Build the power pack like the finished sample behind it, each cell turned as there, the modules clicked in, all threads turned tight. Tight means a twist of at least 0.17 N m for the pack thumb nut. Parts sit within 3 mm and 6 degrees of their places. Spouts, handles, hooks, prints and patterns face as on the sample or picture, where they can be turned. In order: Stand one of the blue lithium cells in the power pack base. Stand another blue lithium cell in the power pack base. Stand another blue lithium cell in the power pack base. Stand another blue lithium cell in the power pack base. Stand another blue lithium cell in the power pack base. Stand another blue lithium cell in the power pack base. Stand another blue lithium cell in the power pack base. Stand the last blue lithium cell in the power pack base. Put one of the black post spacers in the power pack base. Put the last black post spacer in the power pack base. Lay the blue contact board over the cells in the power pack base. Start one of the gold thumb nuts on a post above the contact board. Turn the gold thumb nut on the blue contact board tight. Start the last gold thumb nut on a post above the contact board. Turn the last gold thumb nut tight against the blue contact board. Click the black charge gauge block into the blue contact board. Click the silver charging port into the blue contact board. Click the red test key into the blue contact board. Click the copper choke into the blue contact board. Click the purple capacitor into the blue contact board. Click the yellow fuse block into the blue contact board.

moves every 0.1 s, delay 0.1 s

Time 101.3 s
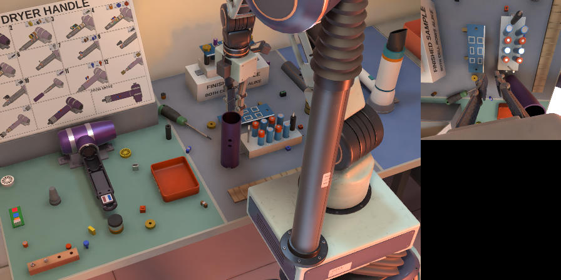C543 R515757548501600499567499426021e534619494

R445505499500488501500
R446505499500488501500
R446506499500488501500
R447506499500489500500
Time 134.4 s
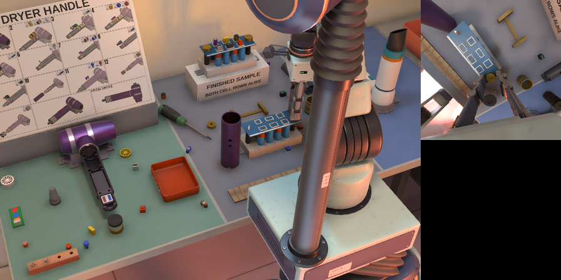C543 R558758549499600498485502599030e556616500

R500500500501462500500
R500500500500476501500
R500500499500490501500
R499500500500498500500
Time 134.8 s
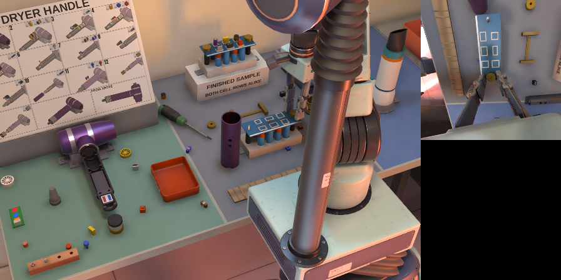C543 R558758549499600498440501580030e561616500

hold
hold
R501500500500501500470
hold
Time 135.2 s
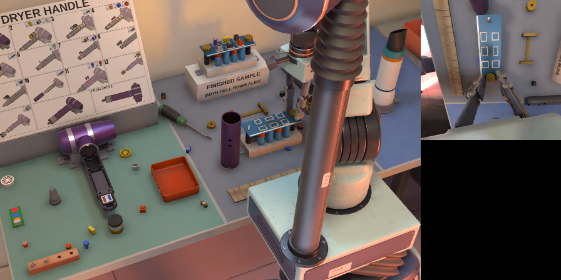C543 R557758549499600498440501580030e561616500

R500500500500500500500
hold
hold
hold
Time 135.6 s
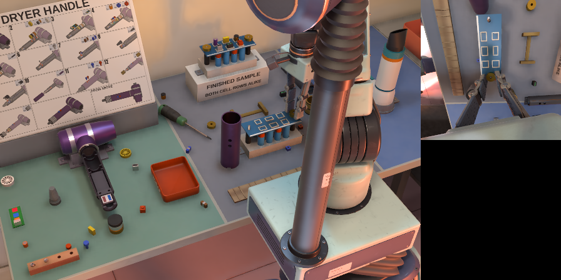C543 R558758549499600498440501580023e561616500

R500500500500512500500
R500500500500534500500e487500499
R500500500500550499500
R499500500500554499500
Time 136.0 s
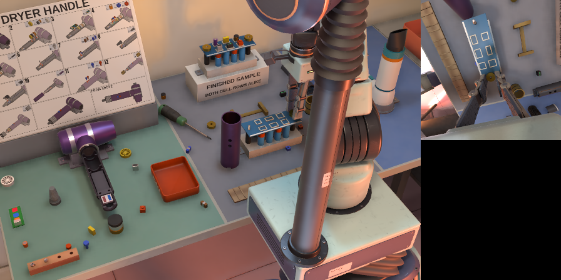C543 R558758549499600498470501595023e559616500

R500500500499556499500
R500500500499555499500
R500500500499555499500
R500500501499556500500
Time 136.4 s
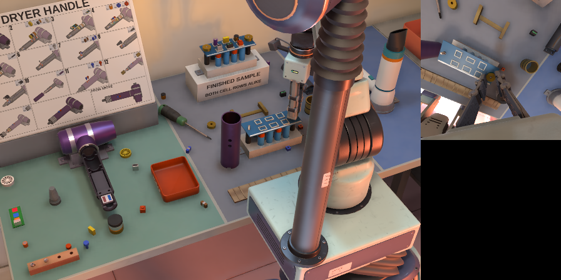C543 R558758549499600499550502587023e552616499

R500500501499555500500e480505500
R500500501499554500500
R500500501499554500500
R500500501499556500500
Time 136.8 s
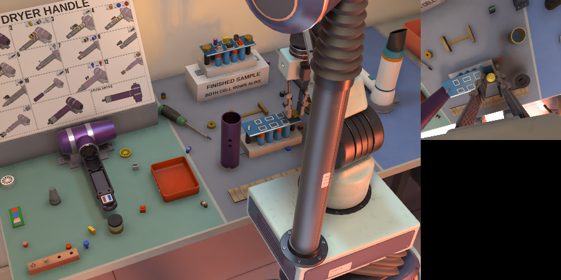C543 R557758549499600498598501521023e544618499

R500500501499555500500
R500500501500555499500
R500500501500555499500e477509499
R500500501500554499500
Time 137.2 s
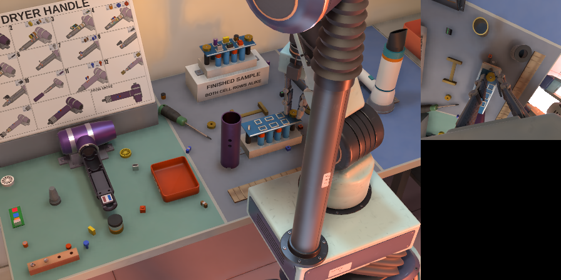C543 R557758549499600498581500442023e536620498

R500500501499555499500
R500500501499555499500
R500500500499555499500e474515499
R500500500499554499500
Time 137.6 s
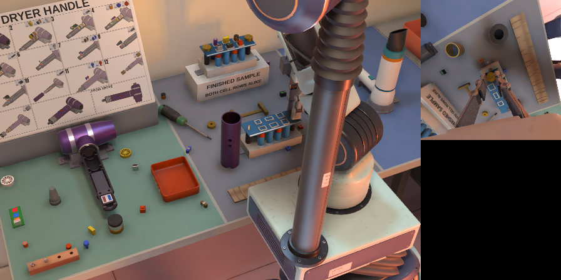C543 R557758549498600499512499401023e527624498

R500500500498554499500
R500500500498554499500
R500500500498555499500
R500500500498554500500e478520501
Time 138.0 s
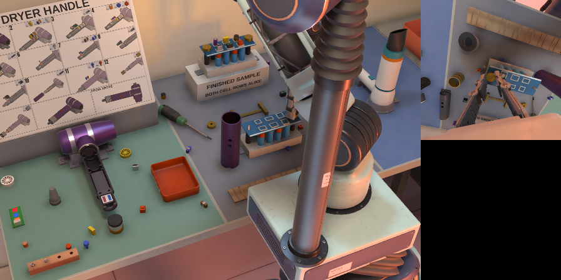C543 R557758549499600499434499425023e517631497

R500500500499554500500
R500500500499554500500
R500500500499556500500
R500500500499556500500e483520502
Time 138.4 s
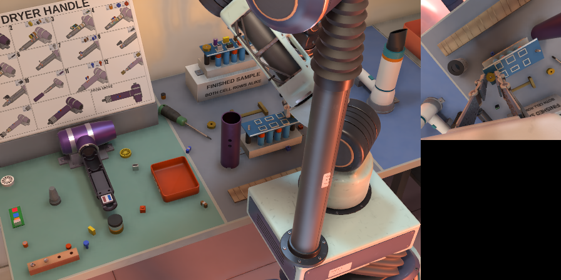C543 R558758549499600499400499496023e509638497

R500500500499549500500
R500500500499538500500
R500500500500524500500
R500500500500510500500
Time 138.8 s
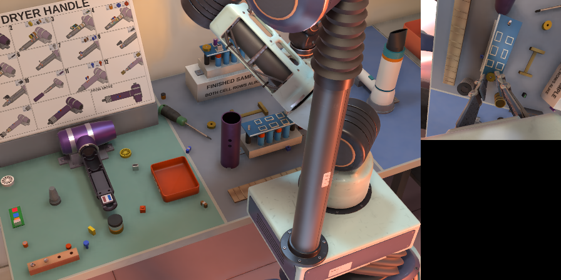C543 R558758549499600498419500559023e503645497

hold
hold
R500500500500500500510
R500500500500500500507
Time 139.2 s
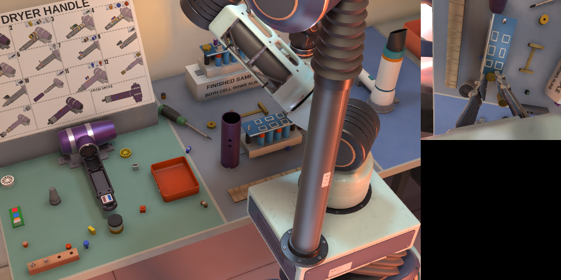C543 R558758549499600498422500562023e502646497

hold
hold
R500500500500487500500
R500500500500465500500e507491500
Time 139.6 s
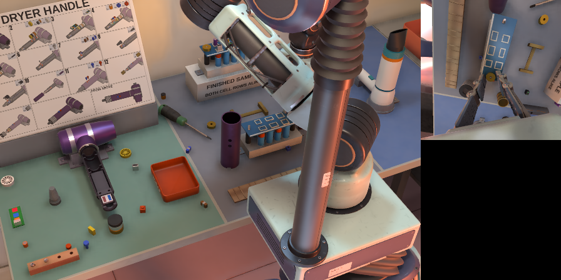C543 R558758549499600498421500561030e502646497

R500500500500450500500
R500500500500446500500
R500500500500446500500
R500500500500445501500e516483500
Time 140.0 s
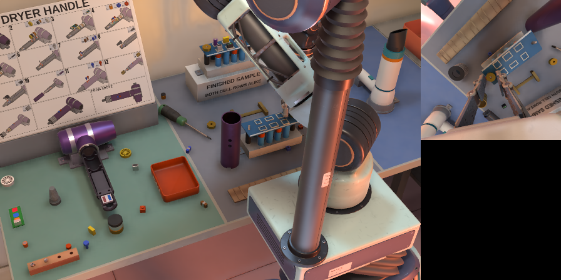C543 R558759549499600498400499492030e507640497

R500500499500445501500
R500500499501445500500
R500499500501445501500
R500499500500445501500e519486501
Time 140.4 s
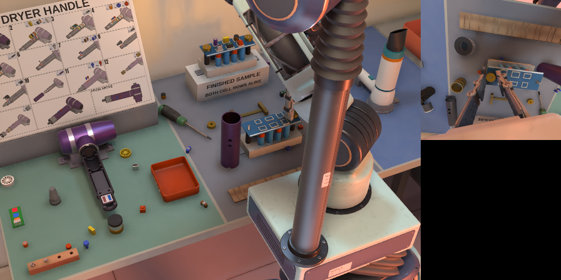C543 R557759549499600498439498421030e515632497

R500500501500445500500
R500500500500446500500
R500500500500445501500
R500500500500445501500
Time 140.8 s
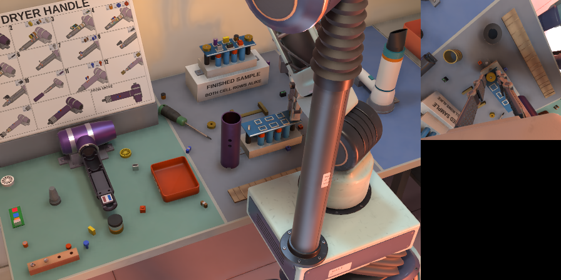C543 R557758549499600498517498401030e524626498

R500500500501444500500
R500499500501445500500e519491501
R500500500500446501500
R500500500500446501500
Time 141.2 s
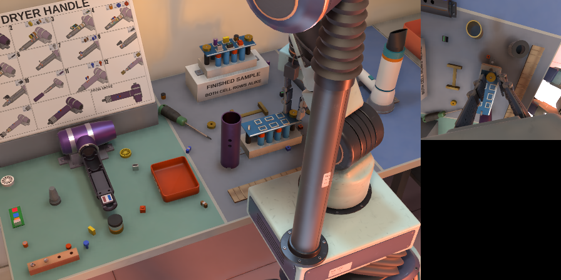C543 R557758549500600498585499447030e534621498

R501500500500446500500
R500500500500445500500
R500500500500445501500e516496501
R500500500500445501500
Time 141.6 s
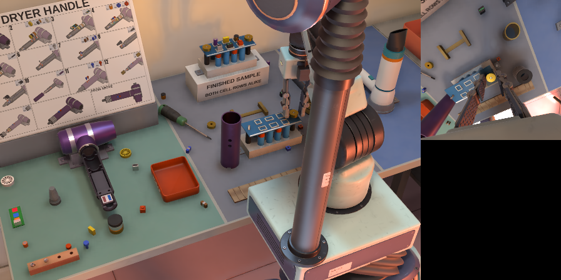C543 R557758549500600498596501527030e542618499

R500500499500446500500
R500499500500446500500
R500500500500446501500
R500500500500445501500
